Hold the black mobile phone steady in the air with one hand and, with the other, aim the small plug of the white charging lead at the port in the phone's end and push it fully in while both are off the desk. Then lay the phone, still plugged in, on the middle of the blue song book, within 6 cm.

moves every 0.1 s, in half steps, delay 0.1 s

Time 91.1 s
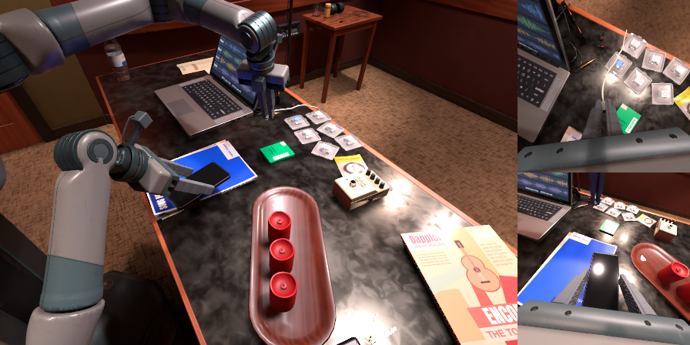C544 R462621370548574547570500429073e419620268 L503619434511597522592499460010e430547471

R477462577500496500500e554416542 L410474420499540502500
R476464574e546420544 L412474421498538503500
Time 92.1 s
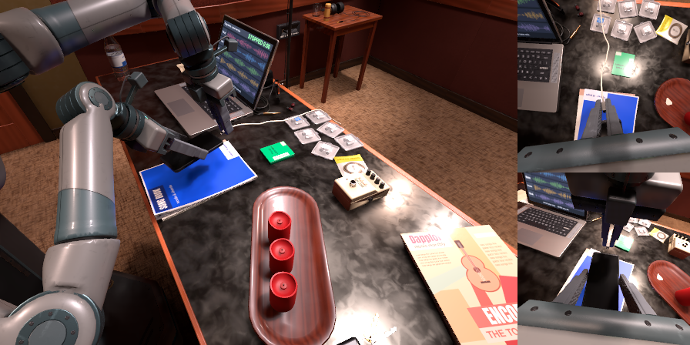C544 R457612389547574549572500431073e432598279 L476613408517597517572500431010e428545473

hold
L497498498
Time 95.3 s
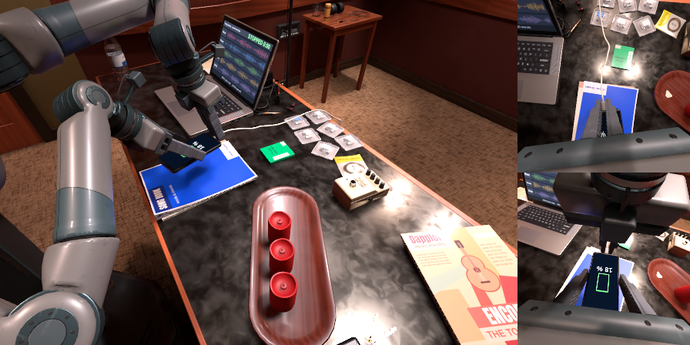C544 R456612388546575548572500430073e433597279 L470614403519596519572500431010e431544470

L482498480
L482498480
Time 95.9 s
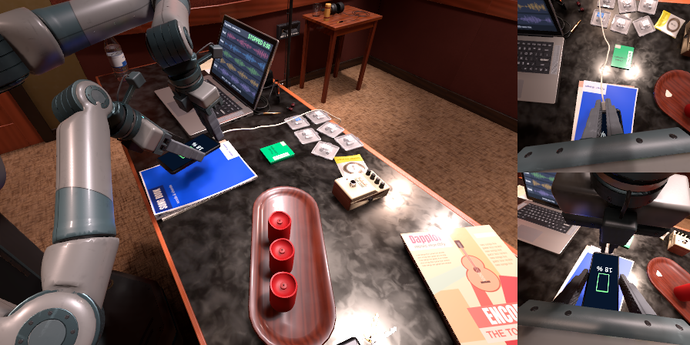C544 R456612387546576547572500430073e433597279 L470614402519596520573500431010e432544469

hold
L490498489
L498498496
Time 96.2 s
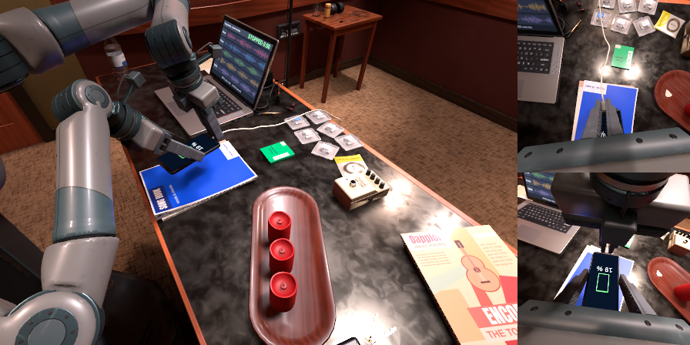C544 R455612387546576547572500430073e433597279 L470613402520596520573499431010e432544469

L504498505
L508498510
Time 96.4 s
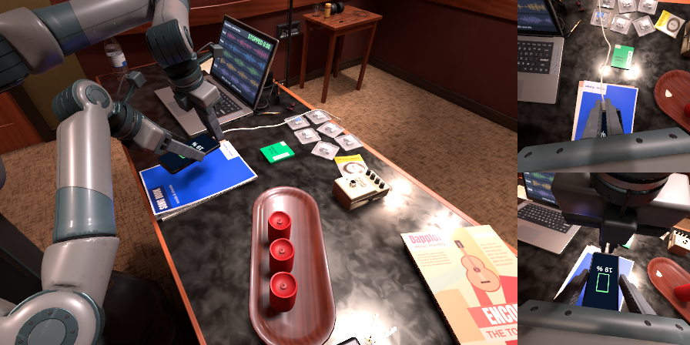C544 R456612388546575547572500430073e433597280 L470613403519596519572500431010e432544470

L506498509
hold
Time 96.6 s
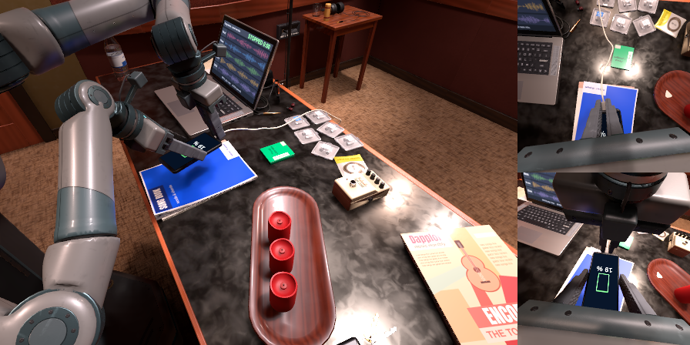C544 R457612389546575548572500430073e433597280 L471613403518597518572500431010e430545471

hold
L497498498501500498524
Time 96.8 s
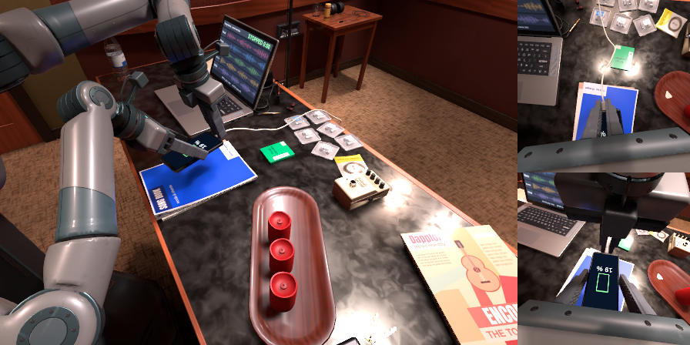C544 R457612389547574548572500430073e432598280 L472613404517597517572500431010e430545471

hold
hold
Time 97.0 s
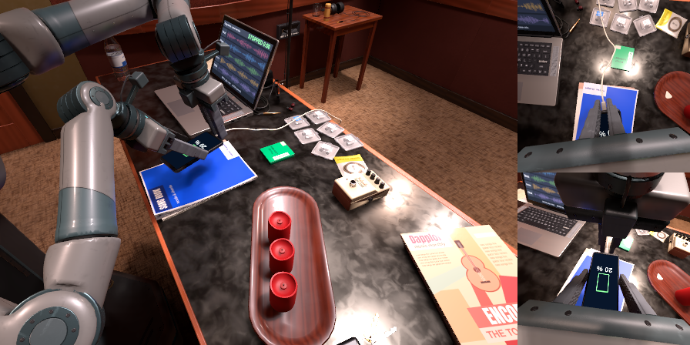C544 R457612389547574548572500430073e432598280 L472613404517597517572499431030e430545471

L497498498
hold
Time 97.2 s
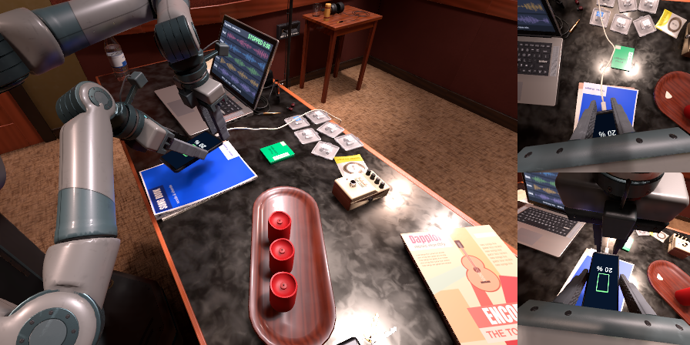C544 R457612389547574549572500430073e432598280 L472613404517597517572499431034e430545471

L498494499
L500486500
L506468506500502500500
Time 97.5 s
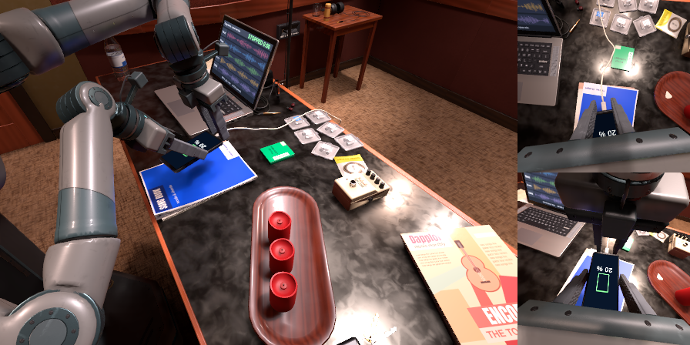C544 R457612389547574549572500430073e432598280 L472613404517597517572499431034e430545471

L514450515501504498508
L529434529505508496500e484480511
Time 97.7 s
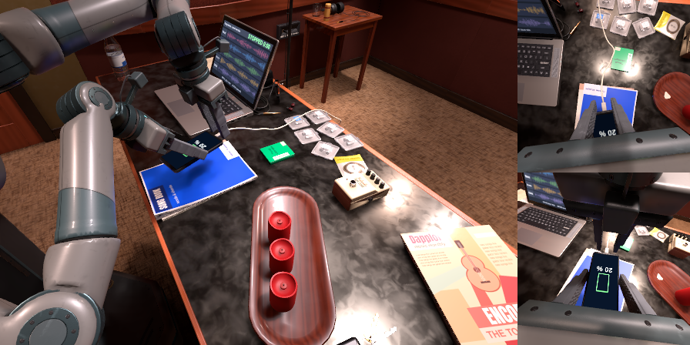C544 R457612389547574549572500430073e432598280 L472611405517597517572500430034e430545472

R498500499 L541424544508514491511e478478513
R497510501500502500500 L555422556512522488500
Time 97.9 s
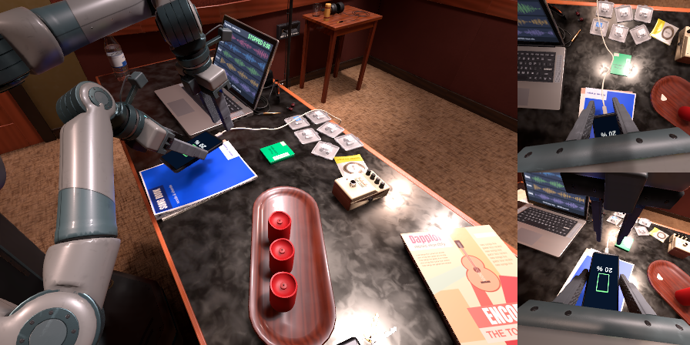C544 R457612389547574549572500430073e432598280 L475605408519597518570499428049e428543472

R495524504500506500500 L563420562512526484508
R493546508500512500500 L564422564512526484500
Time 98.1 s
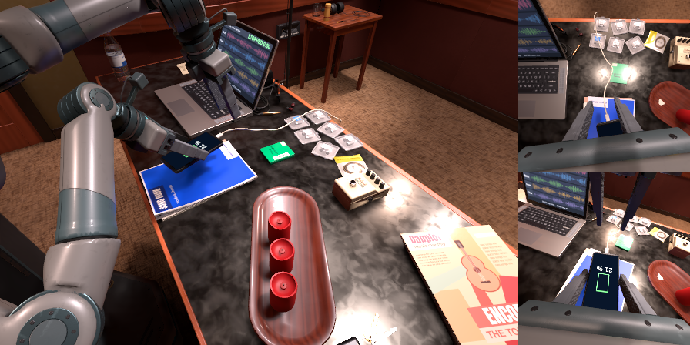C544 R457614390547574548571500430073e432599280 L482597414525595520563499422057e424541475

R491564511501514498500e486526515 L561428561512524484503
R491574511500514500500e485528510 L548442548510520487500
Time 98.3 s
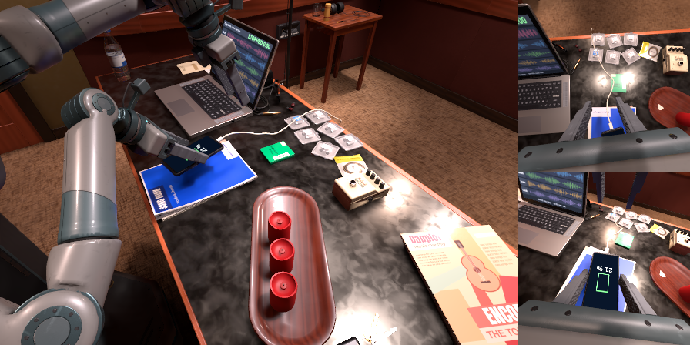C544 R457618390549574546569500427073e431600281 L486592418530593520558499419060e423541476

R492574509500510500500 L532460531508514491500
R495564504500506500500 L517476515506508494500
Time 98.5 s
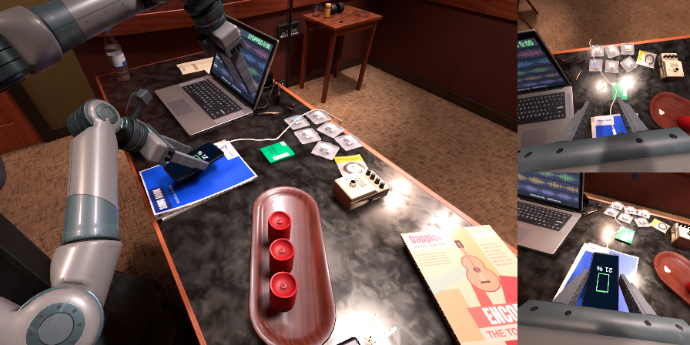C544 R456625392551574544566500425073e430603282 L491587423534592521553499415060e421541477

R496552502
R497536501
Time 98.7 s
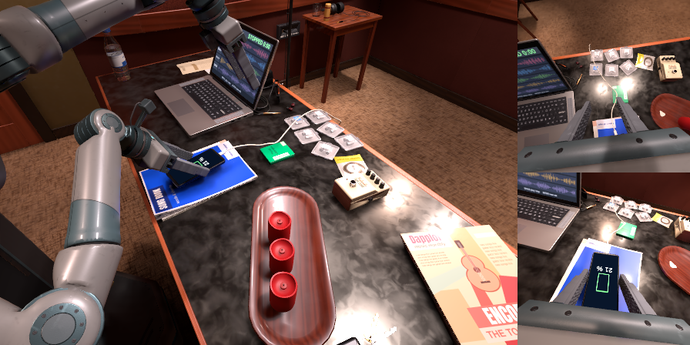C544 R456632392552574543564500423073e428607282 L492585424536591522551500414060e420540477

R496524500
R497514498
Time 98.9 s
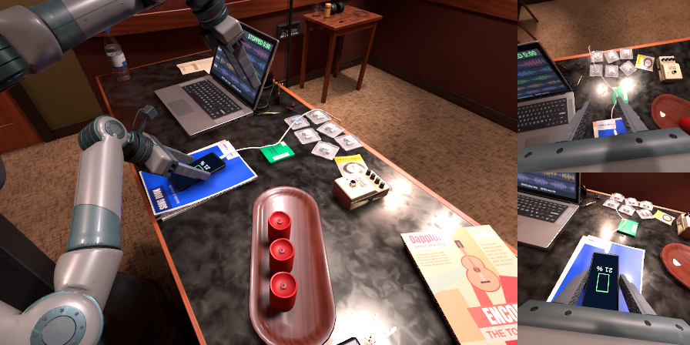C544 R456634392552574543564500423073e427608282 L492585424536591522551500414060e420540477

hold
hold
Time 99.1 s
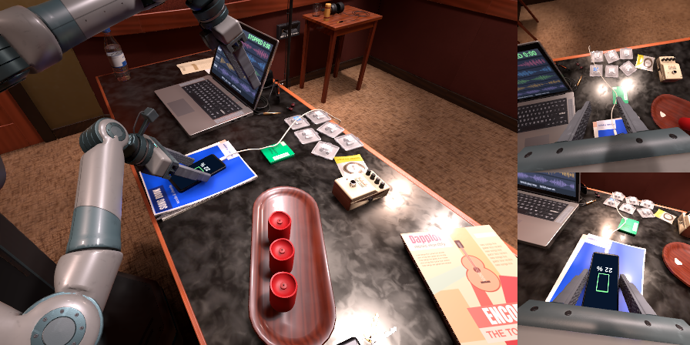C544 R456635392552574543564499423073e427608282 L492585424536591522551500414060e420540477

L497498498
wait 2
R497504498
R497506498
hold
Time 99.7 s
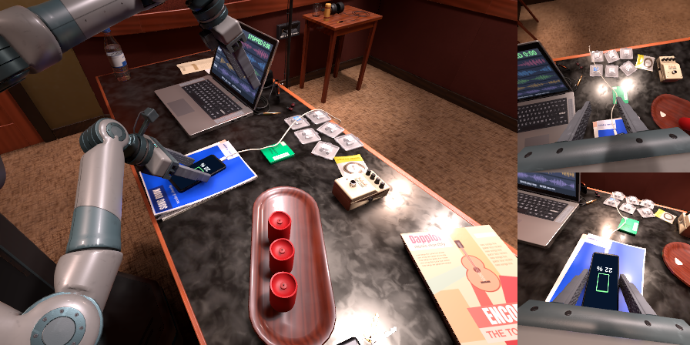C544 R456635392552574543564499423073e427608282 L492585424536591522551500414060e420540477

hold
R497504498
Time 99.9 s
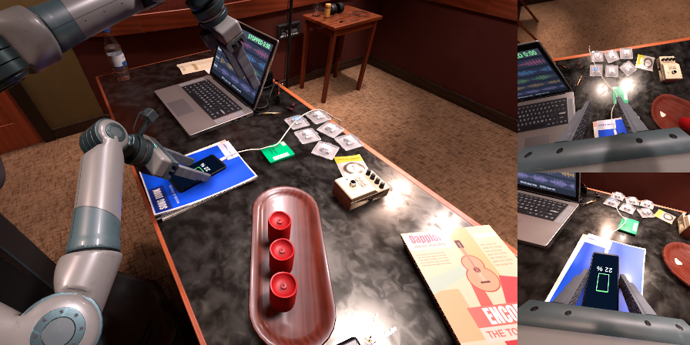C544 R456635392552574543564499423073e427608282 L492585424536591522551500414060e420540477

R498502499500500500525
R498500499
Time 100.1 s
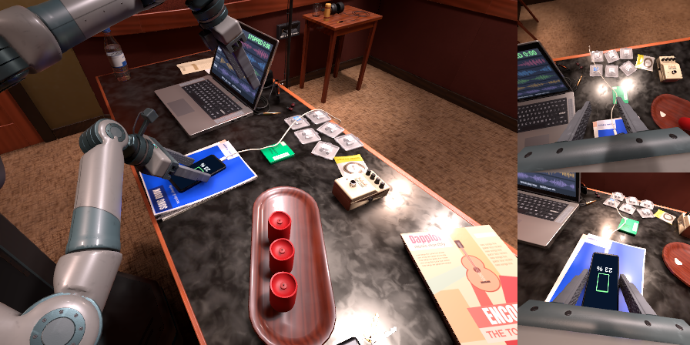C544 R456635392552574543564499423073e427608282 L492585424536591522551500414060e420540477

hold
hold
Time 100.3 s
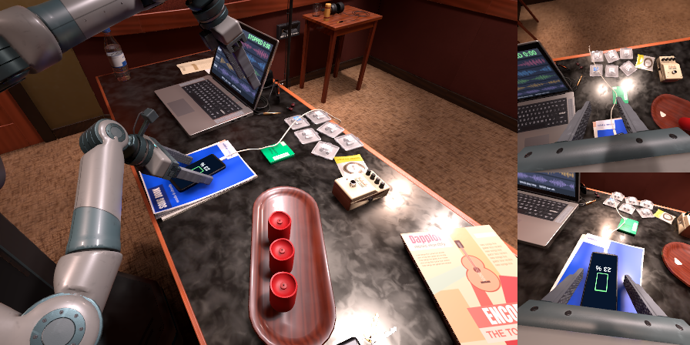C544 R456635392552574543564499423098e427608282 L492585424536591522551500414060e420540477

hold
R495496497
R493488496
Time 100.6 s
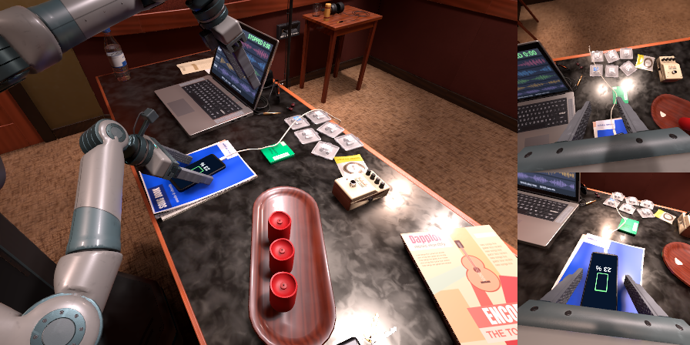C544 R456635392552574543564500423098e426609282 L492585424536591522551500414060e420540477

R487470490
R480450483
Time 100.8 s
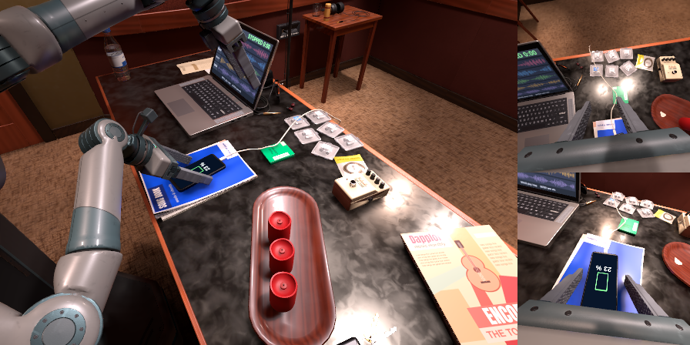C544 R456634392552574543564500423098e427608281 L492585424536591522551500414060e420540478

R467428473e527454491
R456414464e537432485
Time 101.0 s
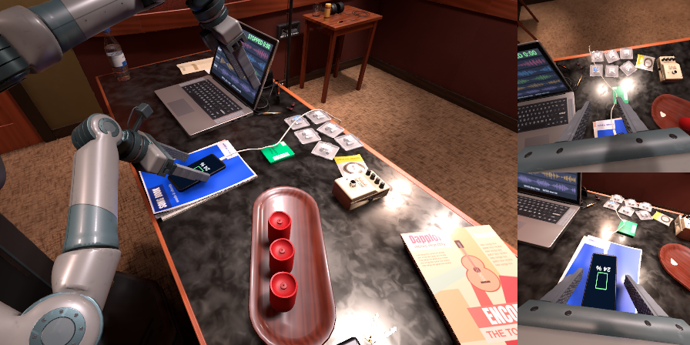C544 R454630391552574543564500424098e427607281 L492585424536591522551500414060e420540477

R449402457e546406481
R445398452e553378478
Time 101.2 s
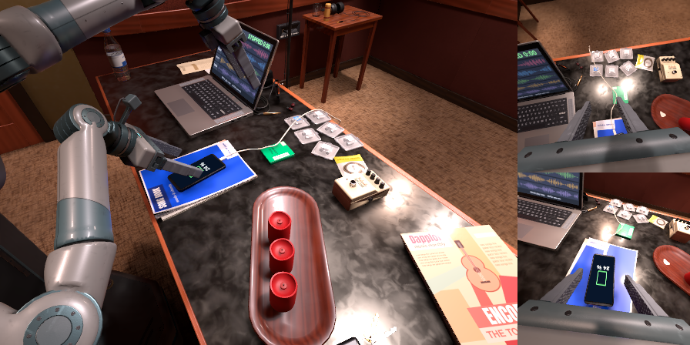C544 R450622388552573543564500423098e430602280 L492585424536591522551500414060e420540477

R442400453e550366479
R447408456e544364478
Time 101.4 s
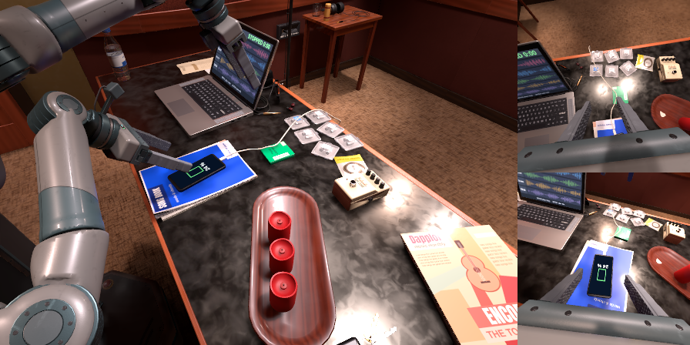C544 R446614384552573544564500423098e434593278 L492585424536591522551500414060e420540477

R459432468499500502500e527400486
R473458479e515442490
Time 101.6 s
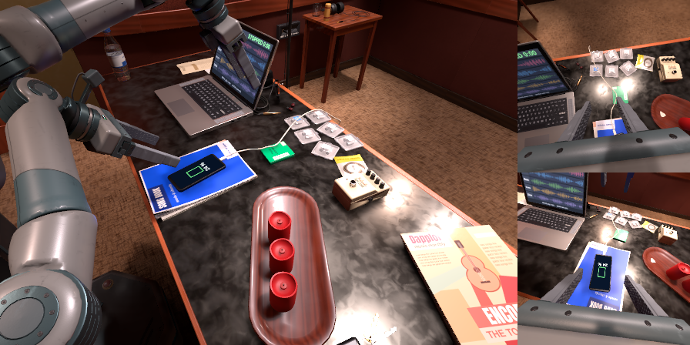C544 R441606380552573544564500424098e439581276 L492585424536591522551500414060e420540477

R486480489e504474500
hold
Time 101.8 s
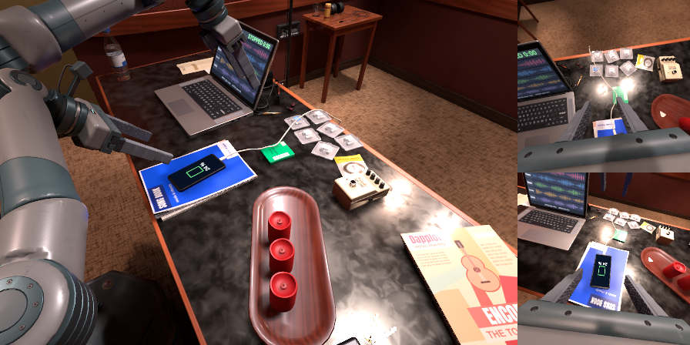C544 R439603378552574543564500423098e440574276 L492585424536591522551500414060e420540477

hold
hold
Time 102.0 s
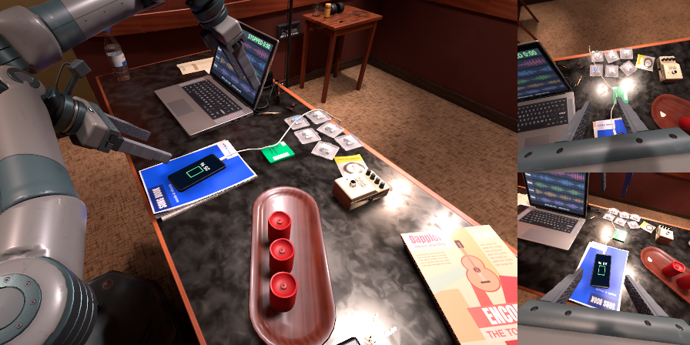C544 R439602378552574543564500423098e440573276 L492585424536591522551500414060e420541477

hold
hold
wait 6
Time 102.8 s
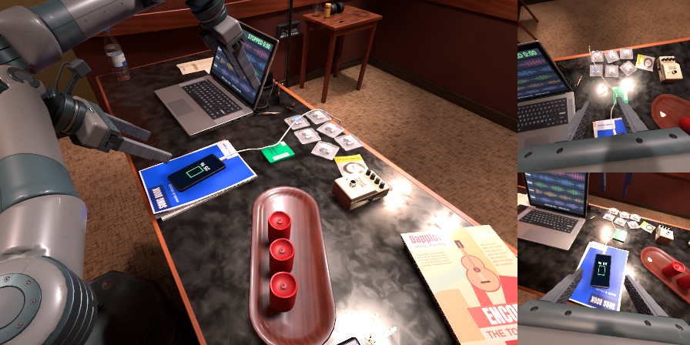C544 R439602378552574543564500423098e440573276 L492585424536591522551500414060e420540477

hold
hold
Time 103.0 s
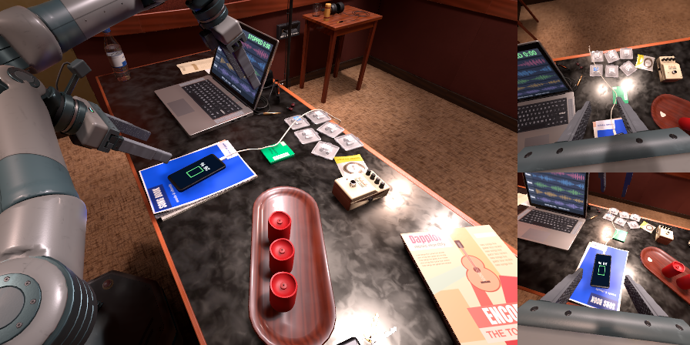C544 R439602378552574543564500423098e440573276 L492585424536591522551500414060e420540477

hold
hold
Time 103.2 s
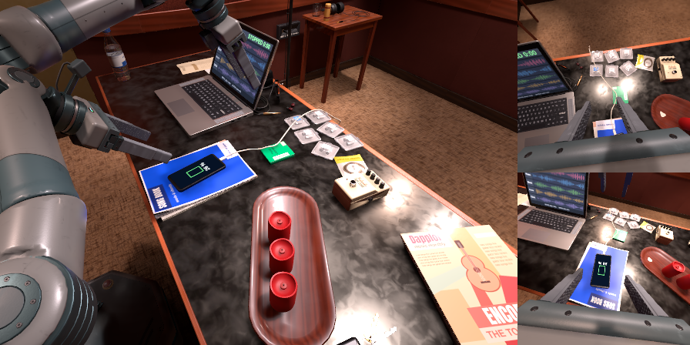C544 R439602378552574543564500423098e440573276 L492585424536591522551500414060e420540477

done
